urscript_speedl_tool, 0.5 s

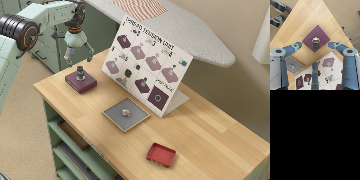R -209 983 1253, 1 100 0, 52 0 85, 82, tips 0 -49 147, 42 25 146, -42 25 146. Camera 1136, 3 68 73, 100 -5 0

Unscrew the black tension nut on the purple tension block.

speedl(in_tool([0.000, 0.016, 0.019, 0.00, 0.00, 0.09]), a=5)
rq_move(105)
set_thumb([0.000, 0.000, 0.000])
set_index([0.000, 0.000, 0.000])
set_middle([0.000, 0.000, 0.000])
